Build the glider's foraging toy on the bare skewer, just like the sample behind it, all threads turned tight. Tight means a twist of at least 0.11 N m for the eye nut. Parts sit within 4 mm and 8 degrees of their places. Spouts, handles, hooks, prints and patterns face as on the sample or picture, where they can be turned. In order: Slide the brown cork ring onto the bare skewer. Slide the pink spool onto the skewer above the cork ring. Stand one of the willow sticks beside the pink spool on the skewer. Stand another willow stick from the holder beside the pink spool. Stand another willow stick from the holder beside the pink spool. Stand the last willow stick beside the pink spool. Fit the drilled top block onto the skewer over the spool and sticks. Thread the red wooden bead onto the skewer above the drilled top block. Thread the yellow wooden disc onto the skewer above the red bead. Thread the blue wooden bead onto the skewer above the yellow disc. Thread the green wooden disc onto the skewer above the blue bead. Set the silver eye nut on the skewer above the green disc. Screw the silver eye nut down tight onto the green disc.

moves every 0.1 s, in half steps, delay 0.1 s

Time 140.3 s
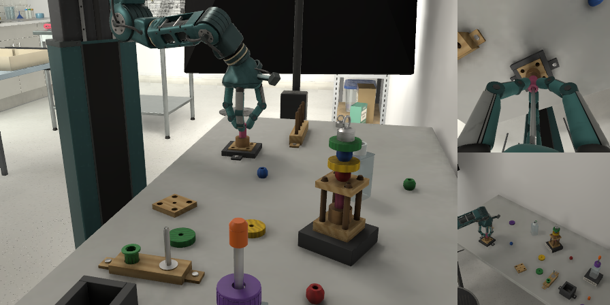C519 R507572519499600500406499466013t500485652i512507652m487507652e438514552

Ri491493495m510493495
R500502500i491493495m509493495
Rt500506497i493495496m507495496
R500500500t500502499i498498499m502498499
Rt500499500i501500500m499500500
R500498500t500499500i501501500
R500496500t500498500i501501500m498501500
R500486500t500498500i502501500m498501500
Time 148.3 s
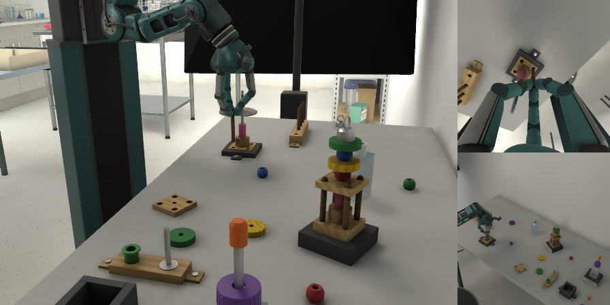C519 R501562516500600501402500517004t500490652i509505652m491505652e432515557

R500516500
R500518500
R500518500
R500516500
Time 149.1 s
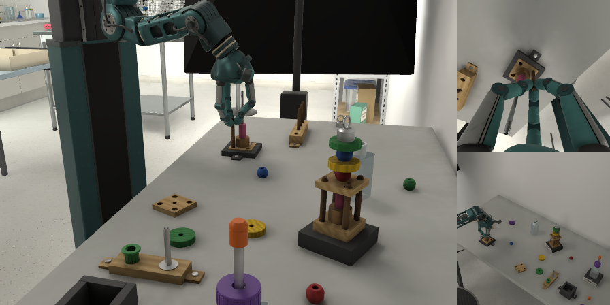C519 R501569516500600501402500517004t500490652i509505652m491505652e431515557

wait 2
R500502500t500504498i494496497m505496497
Rt500501500i499500500m501500500
Rt500499500i501500500m499500500
Rt500498500i501501500m499501500
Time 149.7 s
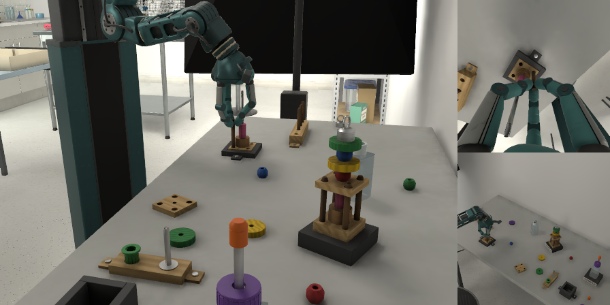C519 R502569516500600500402500517006t500489652i510506653m490506653e431514557

Rt500498499i502501499m498501499
R501496498t500497500i502501500m498501500
R500484500t500494500i506503500m494503500
R500472500
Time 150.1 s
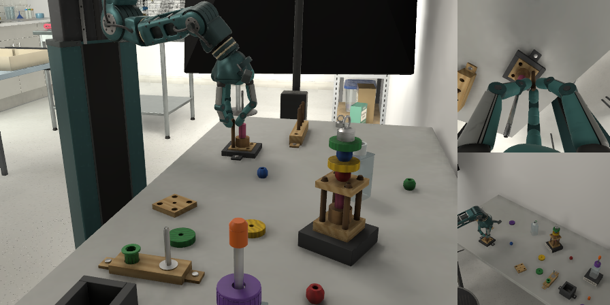C519 R501568516500600501402500517011t500486652i512507652m488507652e431515557

R500450500
R500426500
R500408500500498500500
R503406503500496500500t500500501
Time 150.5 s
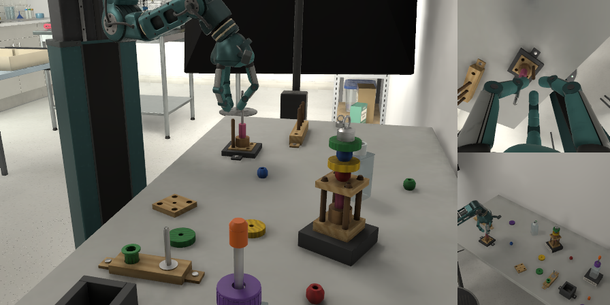C519 R501556516500600500402500517021t500482652i516509653m484509653e432515557

R526430516500486500500
R553464533499478502500
R573498548501472502500
R584516555502472501500
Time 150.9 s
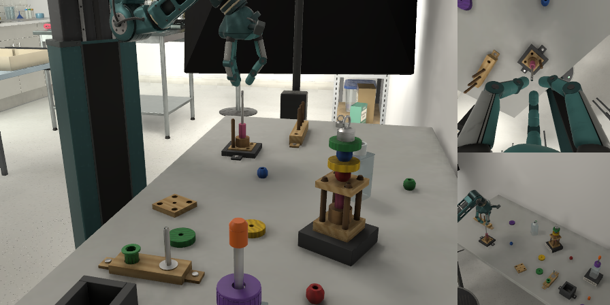C519 R508544520500600500400500506021t500482653i516509653m484509653e438514553

R586524560500472500500
R588524561501474498500
R587524558501474498500
R587524558501474498500
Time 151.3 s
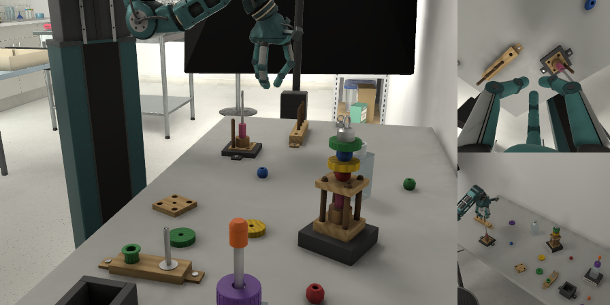C519 R526549532499600500401499487021t500482653i516509653m484509653e449513551

R585524557501474498500
R580528554501476498500
R557544538501482498500
R531558520501490498500
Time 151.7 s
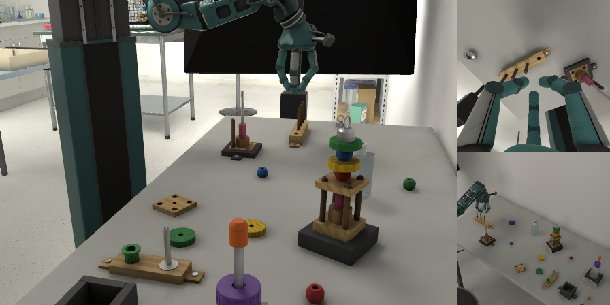C519 R543555544499600500405499469021t500482653i516509653m484509653e462509551

R510560507
R502550501
R499538498
R499530498
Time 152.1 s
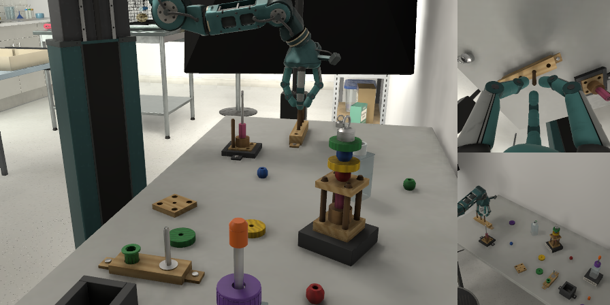C519 R546566545499600500406499466021t500482653i516509653m484509653e465508551

R500516500
hold
R500500500
hold
R498500499
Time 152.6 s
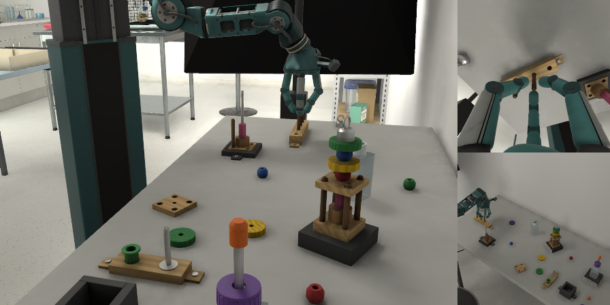C519 R546569545500600500406500466021t500482653i516509653m484509653e464508551

R495500503
R494500505
hold
R498498501
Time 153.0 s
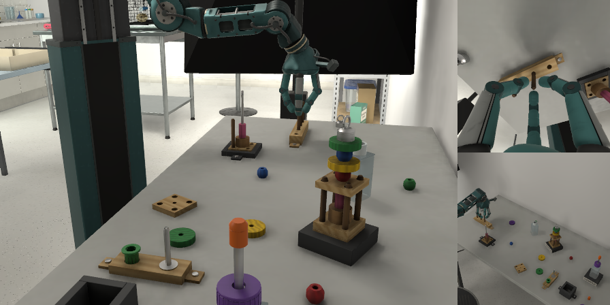C519 R545569546500600500406500467021t500482653i516509653m484509653e464508551

hold
hold
R500502500t500504500i497498500m503499500
R502504499t500506500i495497500m504497500
Rt500506500
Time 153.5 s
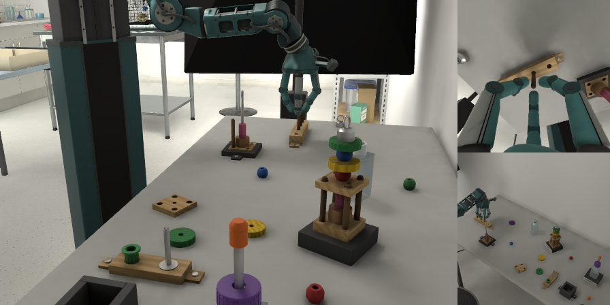C519 R545569546500600500406500467020t500482653i516509653m484509653e463508551

Rt500506500i495497500m505497500
Rt500506500i495497500m505497500
R500498500t500506500i495497500m505497500
R500486500t500502499i497498499m502499499
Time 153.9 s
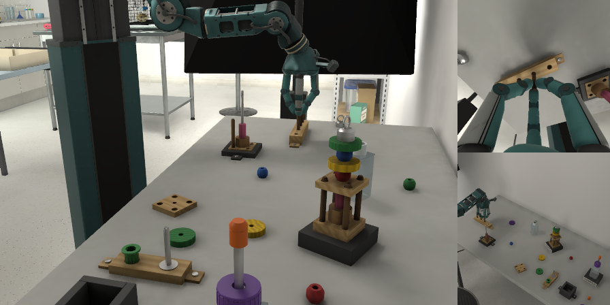C519 R545569545500600500406500467007t500490653i511506653m489506653e464508551

R500470500t500505496i493496495m507496495
R500448500t500508494i489494492m511494492
R500432500t500509495i488493493m512493493
R500438500m511494494
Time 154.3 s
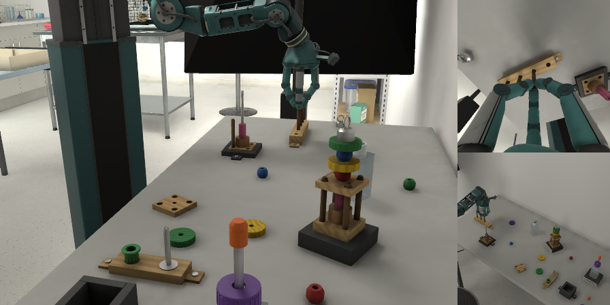C519 R545564546500600500406500466004t500491652i509505653m490506652e464508551

R500456500
R500478500i489494493
hold
hold
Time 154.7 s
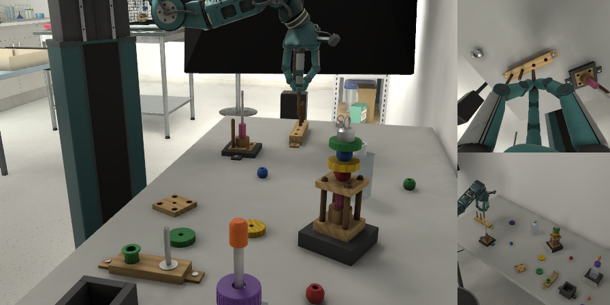C519 R545554546500600500406500467004t500491652i509505653m490506652e464508551

hold
R492498493500498500500
R482494484500496500500
R466488469500494500500
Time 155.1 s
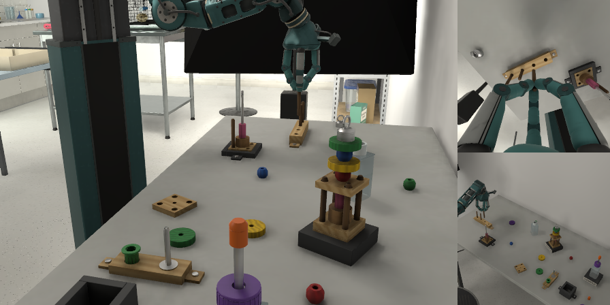C519 R545554545500600500406500466004t500491652i509505652m490506652e464508551

R453484454500494500500
R437480441502492501500
R429476432500490500500
R426474429499488502500
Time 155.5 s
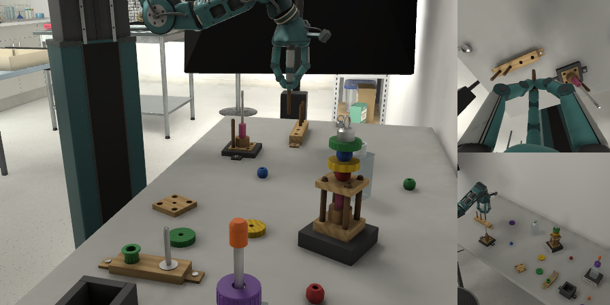C519 R536551537500600500408500462004t500491652i509505652m490506652e458510549

R426474429499488502500
R427474430499490502500
R429482430499490502500
R442514444499492502500
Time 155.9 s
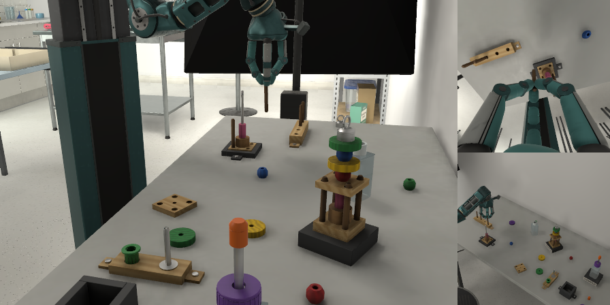C519 R520545522500600500411500455004t500491652i509505652m490506652e451511545

R458552460499494502500
R477576480
R494576492
R500560500500500500500
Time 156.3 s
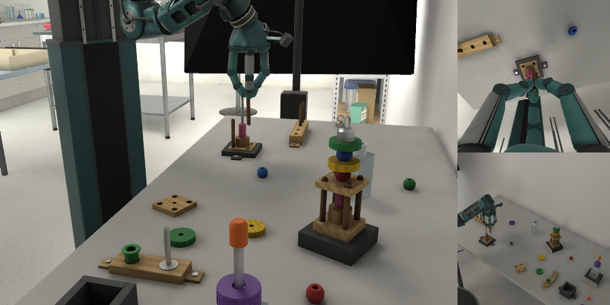C519 R511553513500600500413500451004t500491652i509505652m490506652e446512545

R502538501
R500516500
hold
R500500500
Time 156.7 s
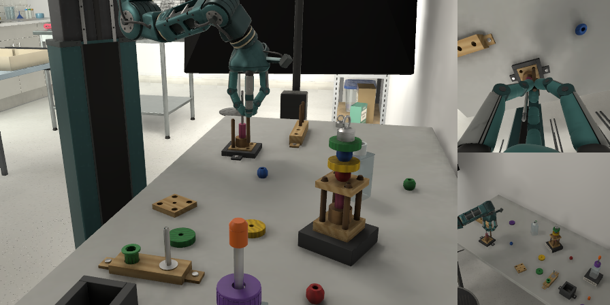C519 R511562513499600500413500451004t500491652i509505652m490506652e445513546

hold
hold
R500506500
R501514498
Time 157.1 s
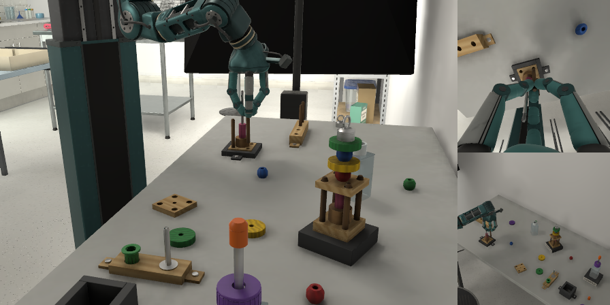C519 R511562513500600500413500451004t500491652i509505652m490506652e445513546

R500518500
R500518500
R500516500
R500516500
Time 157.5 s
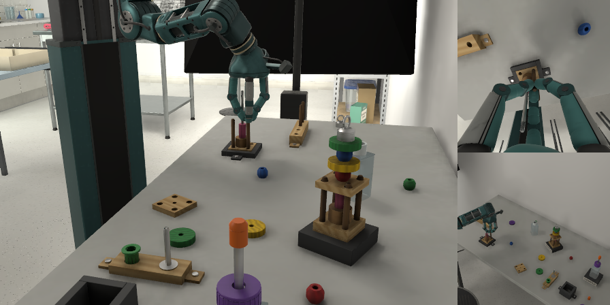C519 R511566513500600500413500451004t500491652i509505652m490506652e445513546

R500514500
R500514500
hold
hold
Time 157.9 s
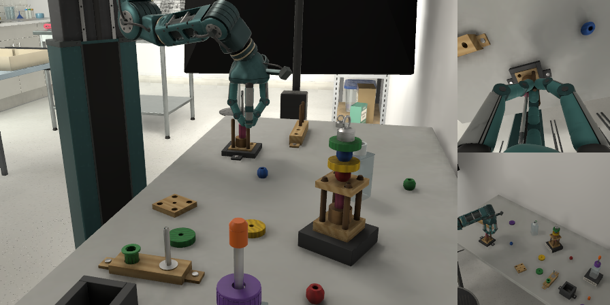C519 R511569513500600500413500451004t500492652i509505652m490506652e445513546

hold
R500502500t500506497i491496495m509495495
Rt500502499i497499498m503498498
Rt500499500i501500500m499500500
Rt500499500m499501500
R500500500t500498500i501501500m498501500
R500496500t500498500i502501500m498501500
R500486500t500493500i505503500m495503500
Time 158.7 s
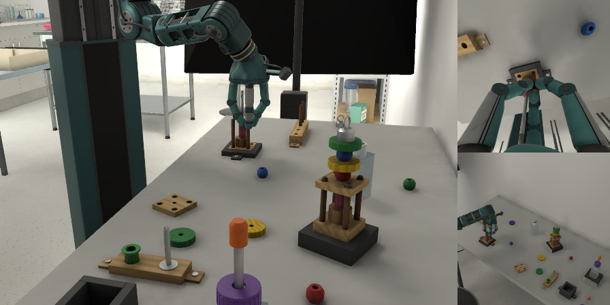C519 R511569513500600500413500451008t500489652i511506653m488507652e445513546

R500472500t500493500i505503500
R500448500t500494500m497502500
R500426500
R500406500500498500500
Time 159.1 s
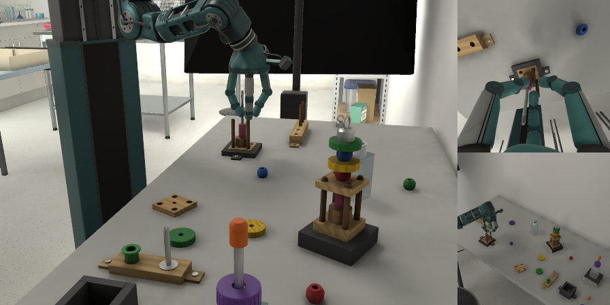C519 R511561513500600500413500451020t500482652i516509652m484509652e445513546

R505402504
R525432527500496500500
R549470553499492502500
R564502572501490502500
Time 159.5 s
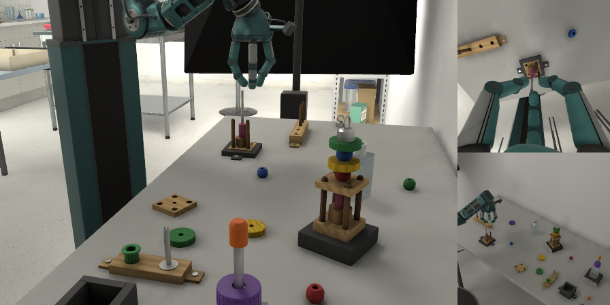C519 R514545517500600500414500449021t500481652i516509652m484510652e449512544

R570516580502490501500
R572522581501492498500
R570524580501492498500
R570522578501492498500
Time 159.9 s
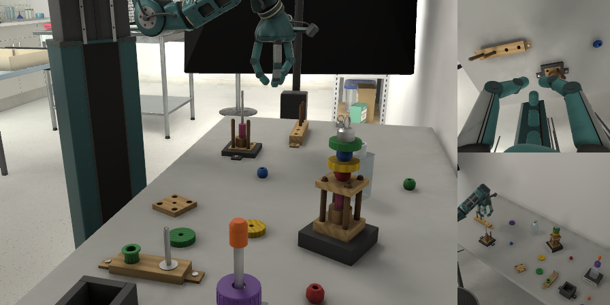C519 R529548533499600500418499443021t500481652i516509652m484510652e455510546

R570524578501490498500
R572522579501490498500
R566528577500492500500
R548542555
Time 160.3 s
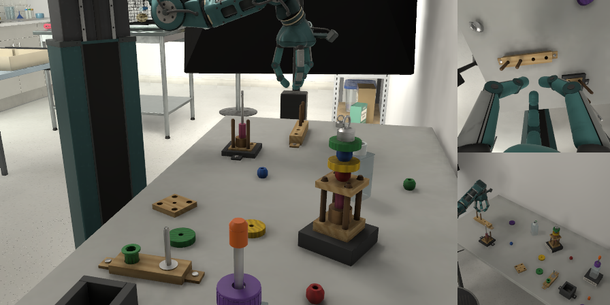C519 R543553549499600500422499438021t500481652i516509652m484510652e465507550

R526558531501496498500
R511560512
R502550501
R499540498
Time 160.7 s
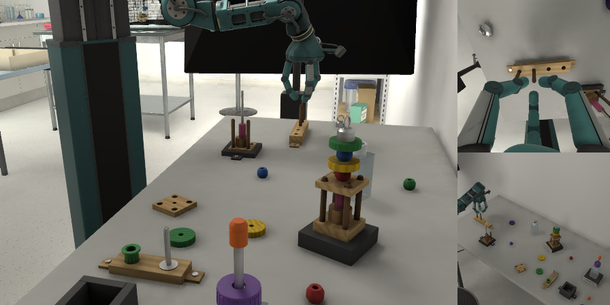C519 R549564555499600500423499436021t500481652i516509652m484510652e470505552

R498530499
R500516500
hold
hold
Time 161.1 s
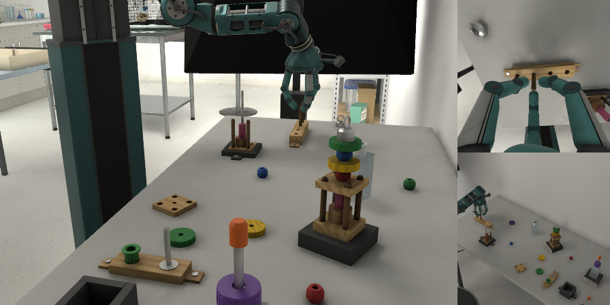C519 R549569555500600500423500436021t500481652i516509652m484510652e470505552

hold
hold
Ri499500500
R500502500t500505500i496497500m504498500
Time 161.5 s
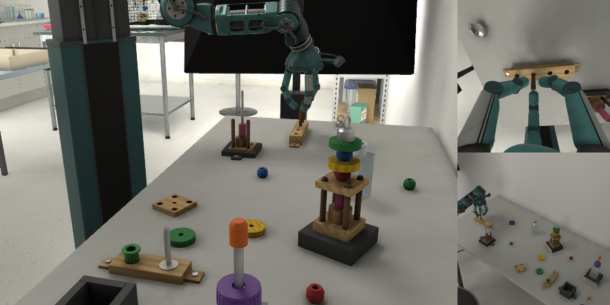C519 R548569555500600500423500436021t500481652i516509652m484510652e470505552

hold
R499502502t500505500i495497500m504498500
Rt500505500i495497500m504497500
Rt500505500i495497500m504498500
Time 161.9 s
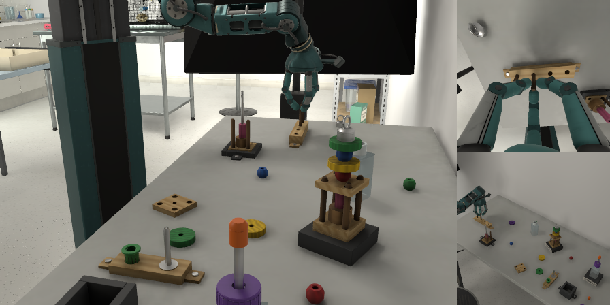C519 R548569555500600500423500436011t500487652i512507653m487507652e470505552

R500498500t500505500i495497500m504497500
R500488500t500501499i498499499m502499499
R500472500t500504497i494497496m506496496
R500446500t500507496i490494493m510494494
